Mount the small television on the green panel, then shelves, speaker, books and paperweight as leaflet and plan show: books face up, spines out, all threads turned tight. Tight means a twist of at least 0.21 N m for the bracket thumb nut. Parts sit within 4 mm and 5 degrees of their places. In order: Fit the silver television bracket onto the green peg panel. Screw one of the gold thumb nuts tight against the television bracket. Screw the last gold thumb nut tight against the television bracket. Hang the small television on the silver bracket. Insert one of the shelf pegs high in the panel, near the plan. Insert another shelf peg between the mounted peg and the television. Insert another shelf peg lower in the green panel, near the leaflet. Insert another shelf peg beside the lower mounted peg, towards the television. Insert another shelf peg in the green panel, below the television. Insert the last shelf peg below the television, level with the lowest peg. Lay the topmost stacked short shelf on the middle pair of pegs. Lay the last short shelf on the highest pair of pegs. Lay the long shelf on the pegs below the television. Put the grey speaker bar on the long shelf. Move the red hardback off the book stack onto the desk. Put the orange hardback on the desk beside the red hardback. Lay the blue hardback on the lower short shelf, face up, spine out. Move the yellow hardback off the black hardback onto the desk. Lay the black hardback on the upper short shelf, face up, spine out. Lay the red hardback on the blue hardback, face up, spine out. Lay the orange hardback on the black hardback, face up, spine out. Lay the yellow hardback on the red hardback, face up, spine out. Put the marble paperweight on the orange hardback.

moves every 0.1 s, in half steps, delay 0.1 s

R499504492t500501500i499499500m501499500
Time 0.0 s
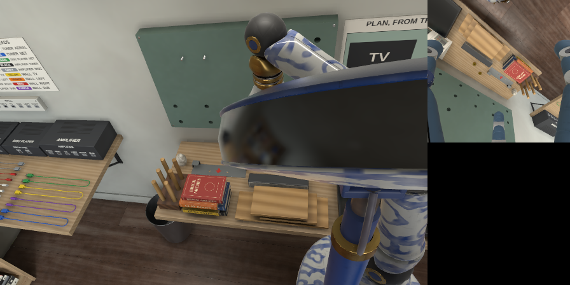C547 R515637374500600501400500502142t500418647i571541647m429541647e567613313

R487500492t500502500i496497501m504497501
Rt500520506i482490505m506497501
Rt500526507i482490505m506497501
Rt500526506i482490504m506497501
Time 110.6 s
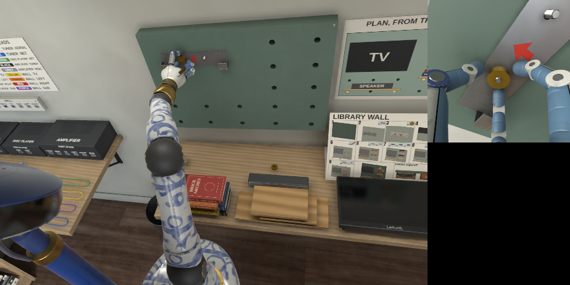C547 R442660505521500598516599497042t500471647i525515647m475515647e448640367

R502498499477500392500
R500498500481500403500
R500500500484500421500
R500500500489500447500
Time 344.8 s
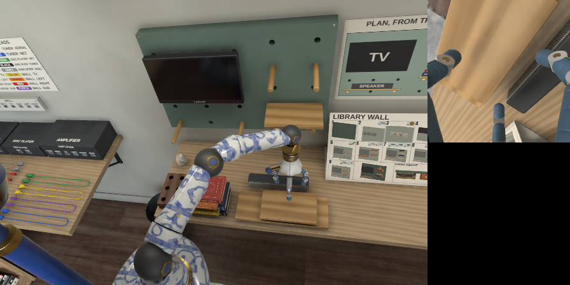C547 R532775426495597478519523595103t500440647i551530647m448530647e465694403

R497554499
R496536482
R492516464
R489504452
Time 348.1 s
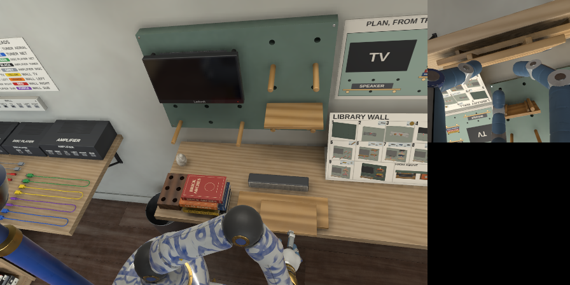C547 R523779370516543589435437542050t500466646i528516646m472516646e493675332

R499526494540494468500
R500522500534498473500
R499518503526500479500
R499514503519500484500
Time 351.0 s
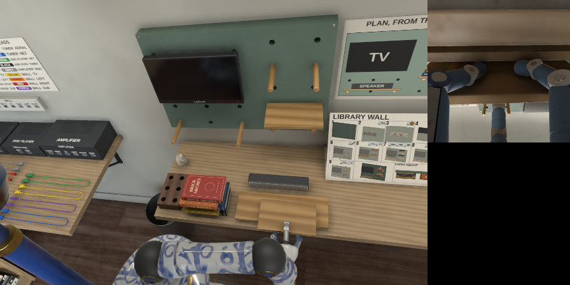C547 R525788390518500598415450516030t500473647i526515647m489506641e503706328

Ri495498500m513492490
Rt500506498i493498499m513492490
R500500500t500506497i491498499
Rt500507496i490499497
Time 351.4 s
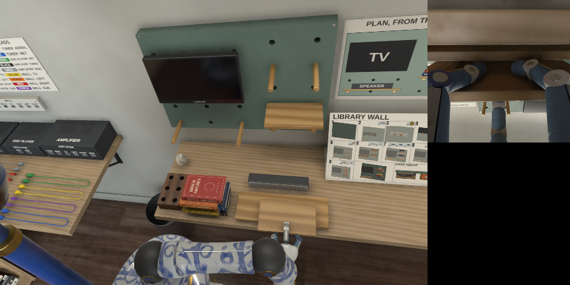C547 R525787390518501598415450516027t500473647i524513647m491505639e503706328

Rt500507495i490501496
R500496500
R500476496
R499452494t500501501i500502500
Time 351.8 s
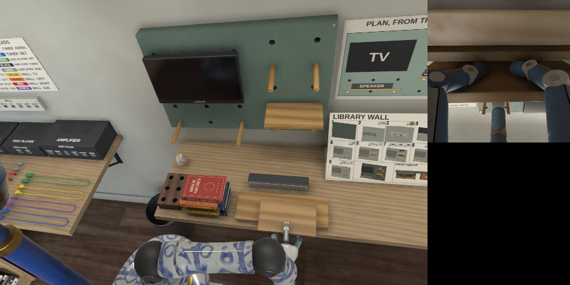C547 R525787390518501598415450516026t500473645i523512646m491505639e503706328

R499430494502500499500t500501503i498504501
R497416495t500502504i496507501
R499404498t500504503i492510500
R501394502504500500500t500506500i490510499
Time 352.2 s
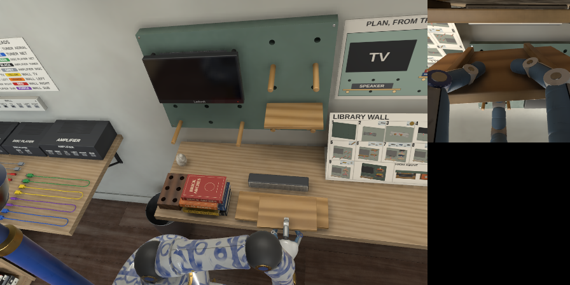C547 R525774389519501598415450516028t500472648i527511647m493505638e500693328

R501390506506500499500t500507497i488509498
R502390508
R501390513504498498500
R502392514505498497500
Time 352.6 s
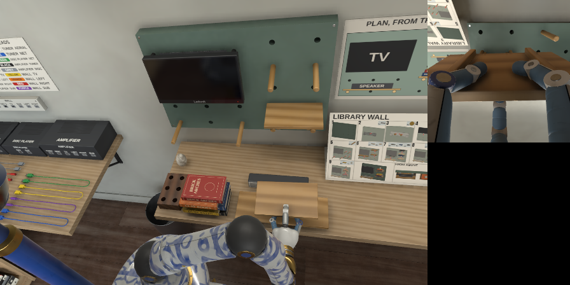C547 R525750390519499598415450516027t500474649i525514648m492506639e491672329

R504392518e444430502
R505394520504500500500
R506394522504500500500
R506396526506500499500
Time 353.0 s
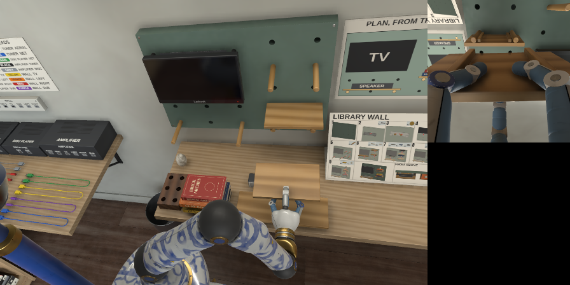C547 R526727394519497598415450515027t500474648i524514648m492506639e478656330

R507396530
R508396532504500498500
R508396536504500498500
R510398540505500497500
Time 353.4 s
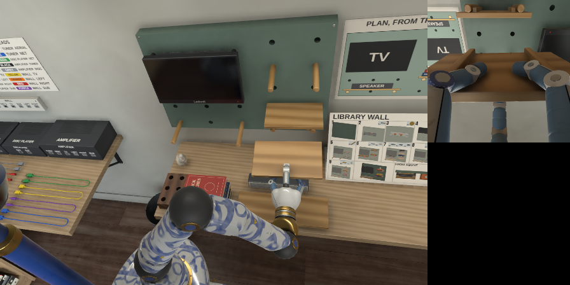C547 R528704400518495598414450513027t500474648i524514648m492506639e464645334

R511402541506500499500
R511402546506502499500
R510404550
R513406556505500497500
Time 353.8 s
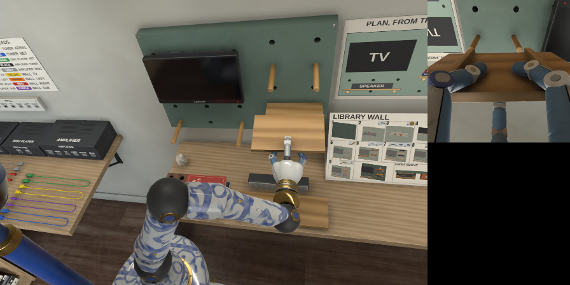C547 R530682409518492598414450512027t500474648i524514648m492506639e453639337

R516412561506500499500
R517420569506502499500
R519438577508502498500
R520458581508502498500
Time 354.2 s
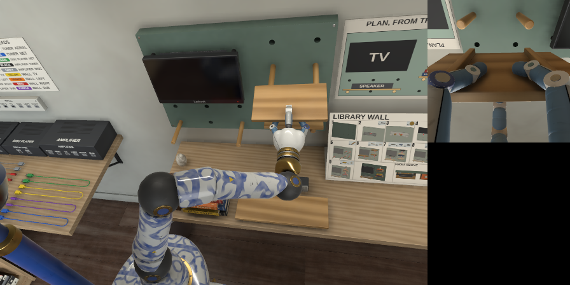C547 R533663423518488598414451510027t500474648i524514648m492506639e450638340

R520490575506502499500
R514516562506502499500e536520516
R511528546505502497500
R507530530504502498500
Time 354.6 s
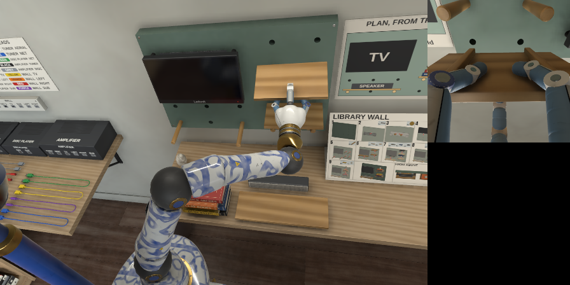C547 R536659439518484597413451508027t500474648i524515648m492506639e456641344

R502520514
hold
hold
hold
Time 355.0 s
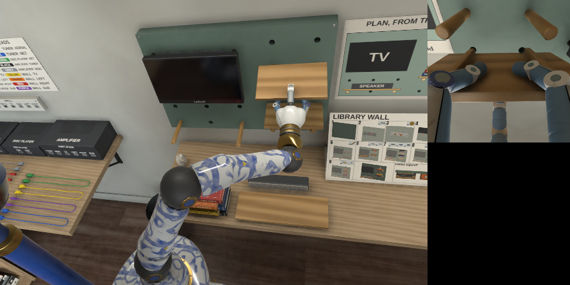C547 R537663443518482597413451508027t500474648i524515648m492506639e460643346

R506500522495500503500
R512500543485500505500
R515500555480500505500
R516500557478500506500
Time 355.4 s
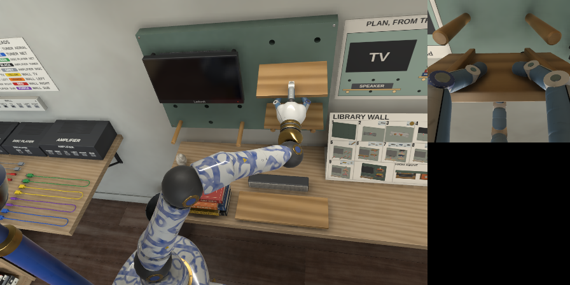C547 R539664448518488598414450510027t500474648i524515648m492506639e460644348

R516502552480502505500
R512504545482502504500
R509510529488502503500
R505518515495500503500
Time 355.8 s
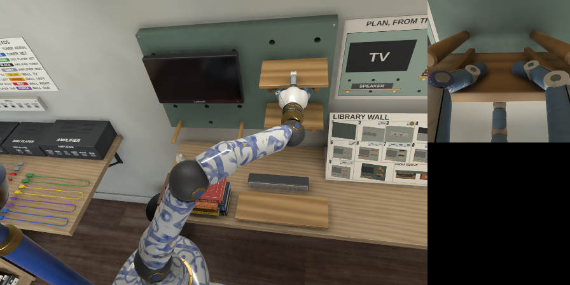C547 R541665459518503598416449518027t500474648i524515648m492506639e463647353

R502520508
R500518504
R501512506
R502504508
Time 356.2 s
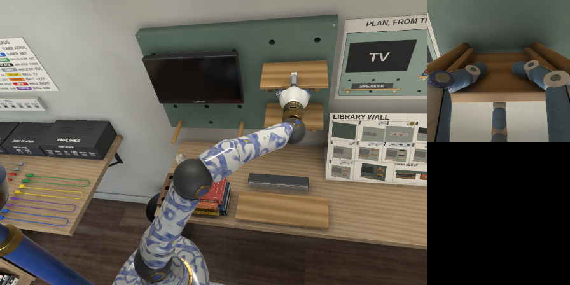C547 R542669462518506598416449519027t500474648i524515647m491506639e465649355

R503504512
R503504512
R502504510
hold
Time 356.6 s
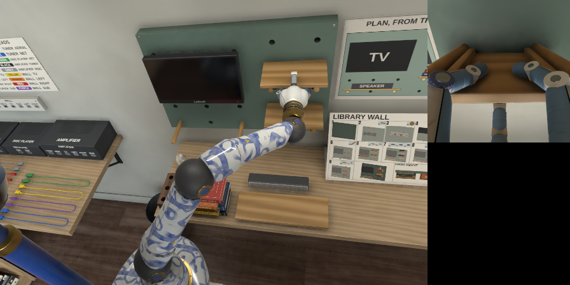C547 R543669464518506598416449519027t500475648i523515647m491507639e466649356

hold
Rt500498497i499496498
Rt500502497i501496498m498501499
Rt500504496i502496497m493504499
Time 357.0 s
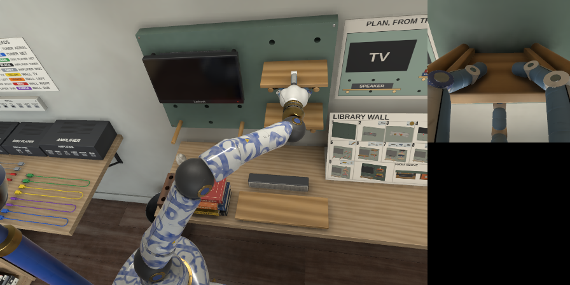C547 R542669464519506598416449519027t500473647i524513647m491506638e466650356

Rt500509497i502499498m493506500
Rt500510498i501502500m492506500
Rt500509500i500503501m490506501
Rt500505503i499503502m488507503
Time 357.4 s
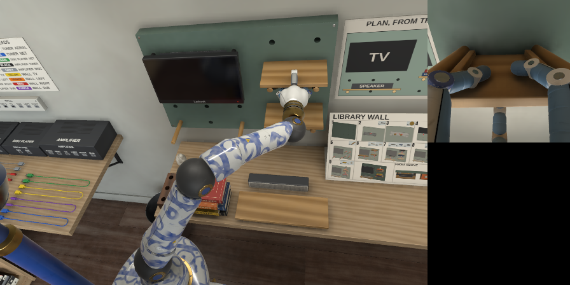C547 R543670464519506598416449519030t500481644i525512645m483512638e466650356

Rt500500504m487507502
Rt500493505m487507502
Rt500488503m488506501
Rt500486500m488506500
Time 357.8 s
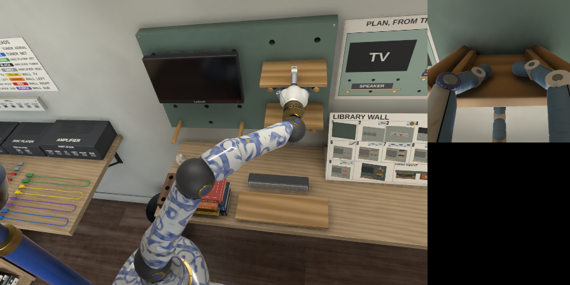C547 R543670464518506598416449519042t500479649i525514647m468520641e466650356

Rt500491497m491505499
Rt500491496
Rt500500495
R500502500t500510495
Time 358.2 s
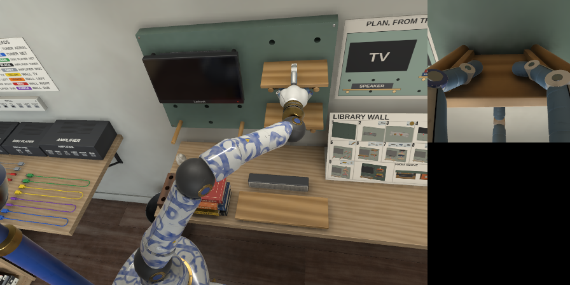C547 R543670464518506598416449519058t500467646i525514647m458525640e466650356

R500512500t500514496
R498520496t500511497
R495514480m500500503
R492504460m502498504
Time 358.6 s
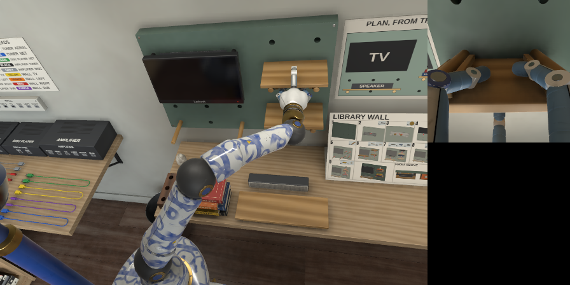C547 R542673464518506598416448519050t500480642i525514647m457526640e466650356

R489498443m503497504
R489498439m502498504
R490500441m500500503
R489500448
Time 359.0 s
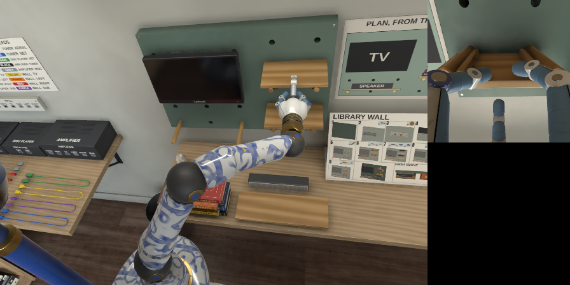C547 R540673452519506598416449519047t500481641i524514647m459524645e462646351

R490498456
R495500465
R496500482
R499500494
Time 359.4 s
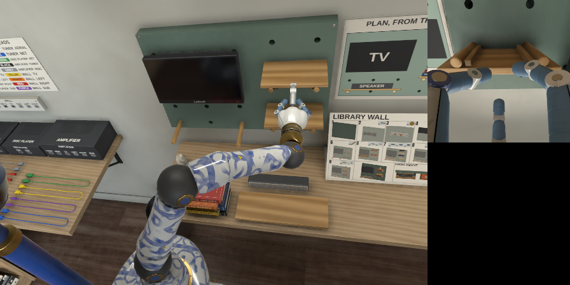C547 R539673443519506598416449519048t500481641i524514647m458525646e458643347

hold
hold
R523496493498510501500t500482505i508504500m510494500
R549492488496522502500t500476505i512507500m505497500
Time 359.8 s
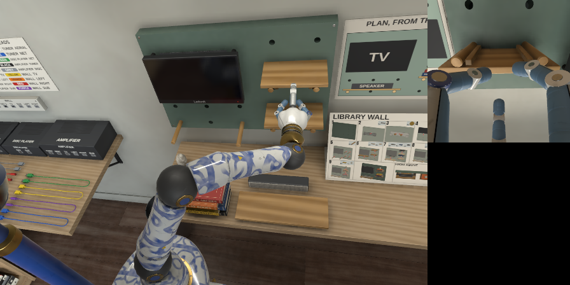C547 R539673443519506598416449520048t500481641i525514647m458525646e458643347

R572492479495532503500t500474504i516509500m499500500
R584496472494540505500t500479501i517510500m490505500e501500497
R588506465490546507500t500482500i517510500m486508500
R588516461487548510500t500487500m488507500
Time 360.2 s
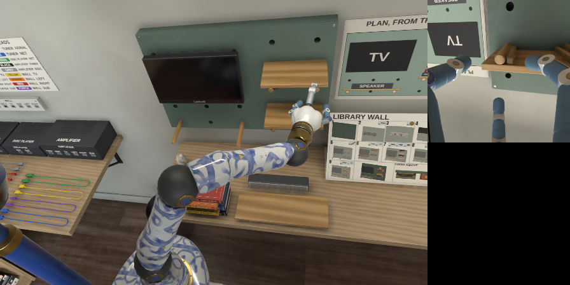C547 R556672437542511590426448542083t500450646i542524647m458524647e458643347

R582530459483548515500
R574544456480548518500
R558558455477546522500
R544568457476544524500
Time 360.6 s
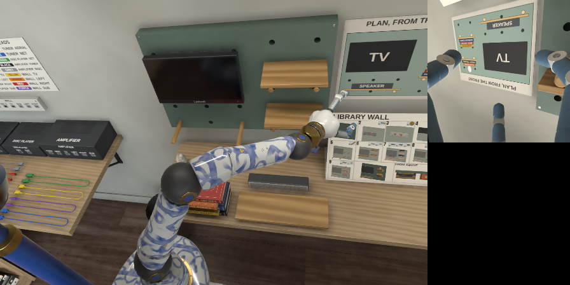C547 R573681427567529569451448570103t500440646i551530647m448530647e460644349

R528578460473542528500
R512588464472538531500
R494592469471534532500
R481592474471530533500
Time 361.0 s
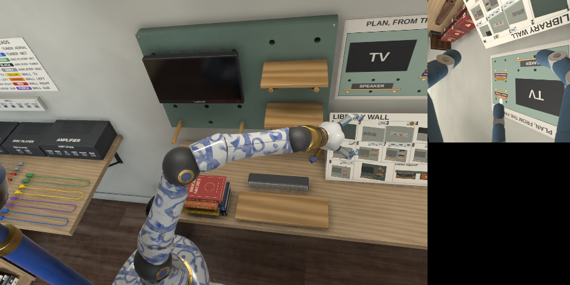C547 R578699419573554542483456588104t500440646i551530647m448530647e457648365

R468590484473526532500
R460590490473522532500
R454590495474518534500e491556575
R447588501476516533500e493556565
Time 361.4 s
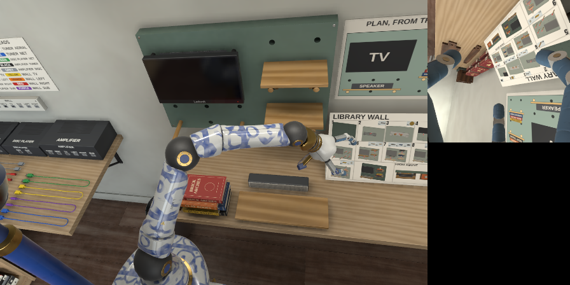C547 R571720415562576518507472596104t500440646i551530647m448530647e454657383

R441584506478512533500e497550550
R438582509480510534500e503544539
R435580513480508534500e503546539
R434580515482506533500e502554541
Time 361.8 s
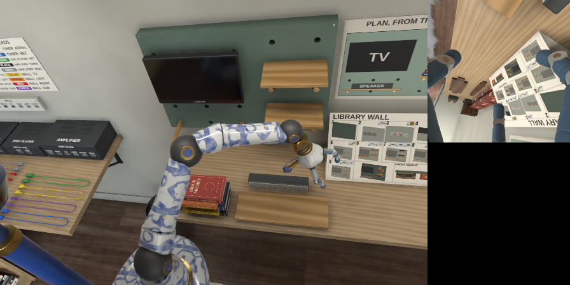C547 R558738416542591501519490598104t500440646i551530647m448530647e454667394

R432576519482504533500
R430574520483504534500
R431570522485502534500
R434566524488500530500
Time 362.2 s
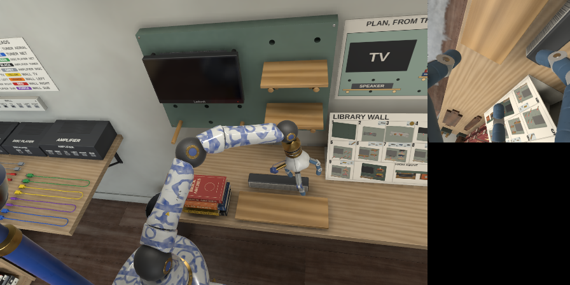C547 R542755420520597488522508597104t500440646i551530647m448530647e454677401

R440556524489500527500
R448548520490500525500
R458538515494500520500
R467530514494500516500
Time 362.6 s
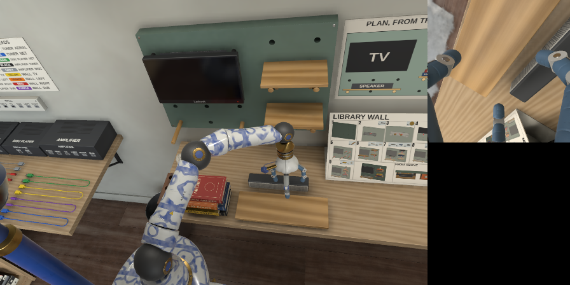C547 R529767424501598479519520596104t500440646i551530647m448530647e456686405

R481518507496500511500
R493506503
hold
hold
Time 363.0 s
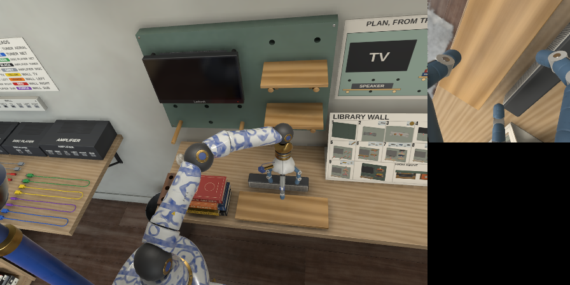C547 R526770426495597477518523596104t500440646i551530647m448530647e457690406

R497528504
R492556506502502499500
R489572510
R488572508502502499500
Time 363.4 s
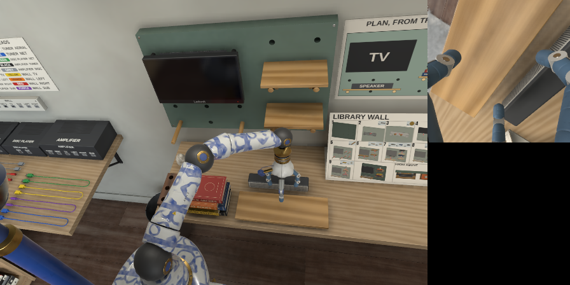C547 R525778427495597478519522596104t500440646i551530647m448530647e457693407

R494562501e503524505
R495548489e501512502
R492526468e492492502
R488508451500498500500e483474501
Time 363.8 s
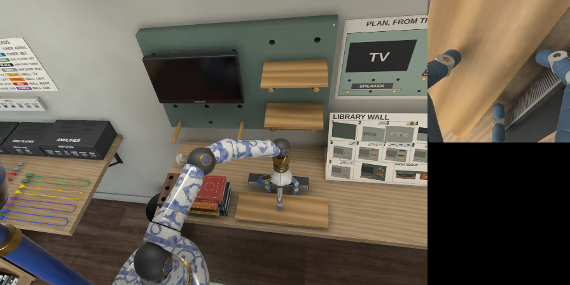C547 R523791425495598478520522596104t500440646i551530647m448530647e457698408

R487500440e484466499
R489500439m501498500
R488498446m501497500
R489498454498498501500i500497500
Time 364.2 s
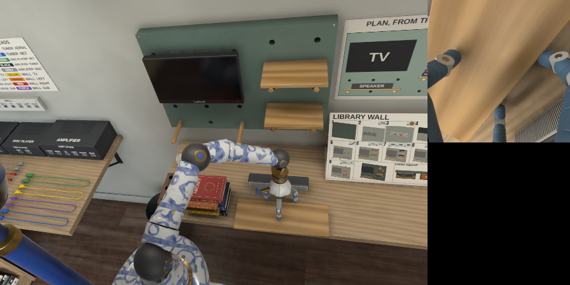C547 R521791413496598479519522596105t500440646i552532647m448532646e454692408

R494496474m501496500
R500492496
R502484504i500498500m500497501
R501478502
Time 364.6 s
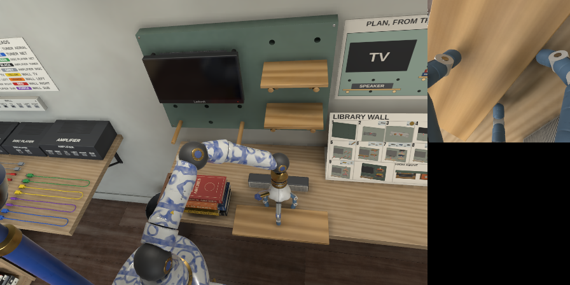C547 R520790409496598478518522596104t500440646i552529647m448529646e453689407

R498472501i500501500m500501500
R499472498
R500480500
hold
